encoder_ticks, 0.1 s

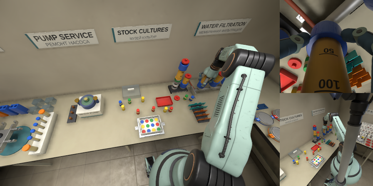R joints 37 55 61 4 59 124, 517 -391 139, 1 1 -100, -95 -30 -1, 53, tips 0 -34 146, 33 12 146, -28 21 146. Torso joints 307. Base. Head -9 54. Camera 42 199 769, 57 -9 -81, -15 -99 0
2467,2673,2746,2098,2722,3454,53,0,-34,146,33,12,146,-28,21,146,307,0,0,2048,1950,2667

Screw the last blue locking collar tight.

2468,2668,2754,2097,2716,3655,38,0,-17,141,7,10,138,-14,2,139,307,0,0,2048,1951,2667
